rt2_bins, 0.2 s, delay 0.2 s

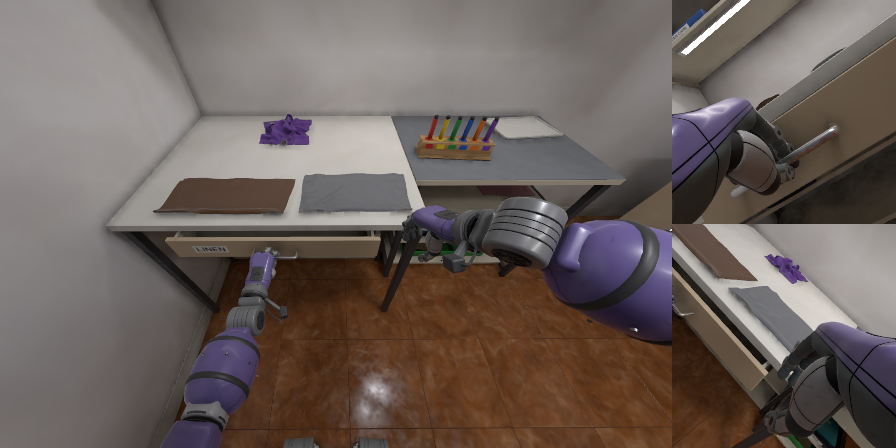R 447 -173 928, 9 4 -99, 94 34 10, 40, tips 15 20 124, 21 74 125, 4 74 125, -12 75 122. L 549 198 715, 71 0 -70, -70 -1 -71, 0, tips 16 -45 122, 25 -53 125, 6 -50 124, -10 -43 56. Base. Head 0 49. Camera 161 1 1327, 66 0 -75, 0 -100 0

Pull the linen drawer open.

0 128 128 128 128 128 128 150 128 128 128 128 128 128 128 128 128 128 128 128 119 129 128 128 128 128 254 128 128 128 128 128 128 128 128 128 128 128 128 128 128 128 128 128
